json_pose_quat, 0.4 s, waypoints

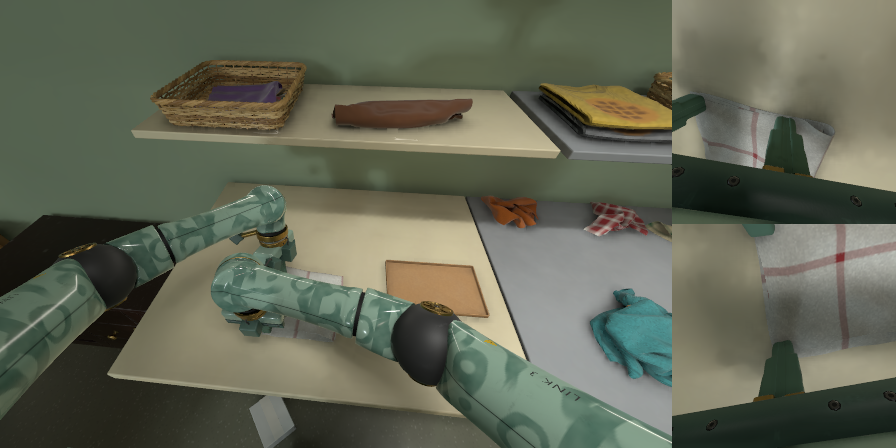R 359 184 834, 7 0 -100, 1 -100 0, 0. L 474 177 837, -27 -8 -96, 95 -18 -26, 0. Base. Head 6 46. Camera 135 8 1406, 69 7 -72, 10 -99 0
{"right": {"position": [0.359, 0.184, 0.834], "rotation": [0.002, -0.999, -0.003, -0.035], "gripper": 0.000}, "left": {"position": [0.474, 0.177, 0.837], "rotation": [0.058, -0.757, -0.638, 0.131], "gripper": 0.000}, "base": [0.000, 0.000, 0.000], "head": [0.101, 0.800]}

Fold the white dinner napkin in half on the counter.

{"right": {"position": [0.359, 0.183, 0.832], "rotation": [0.002, -0.999, -0.003, -0.034]}, "left": {"position": [0.479, 0.177, 0.836]}}
